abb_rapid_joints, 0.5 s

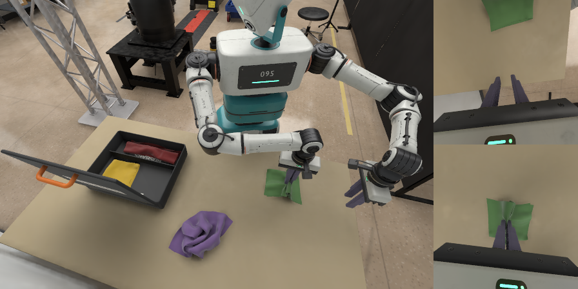R joints 74 -1 -82 83 -107 95 105, 412 82 58, 1 2 -100, -38 -92 -2, 4. L joints 79 45 -79 86 82 -93 -71, 522 270 82, 0 0 -100, -93 36 0, 30. Torso joints 395. Base. Camera 746 -230 780, -61 4 -79, 10 99 -2
T_ROB_R: MoveAbsJ [74.4,-1.0,-81.8,83.3,-107.2,95.2,104.6], vmax, fine, tool0;
T_ROB_R: g_MoveTo 4.0;
T_ROB_L: MoveAbsJ [78.8,45.1,-78.6,86.2,81.6,-93.0,-71.1], vmax, fine, tool0;
T_ROB_L: g_MoveTo 30.0;
Set_torso [395.2];
Set_base [0.0,0.0,0.0];

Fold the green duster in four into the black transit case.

T_ROB_R: MoveAbsJ [87.7,2.0,-80.3,84.9,-93.2,99.5,104.8], vmax, fine, tool0;
T_ROB_R: g_MoveTo 1.4;
T_ROB_L: MoveAbsJ [79.0,45.1,-78.5,86.3,81.7,-93.2,-71.1], vmax, fine, tool0;
Set_torso [393.4];
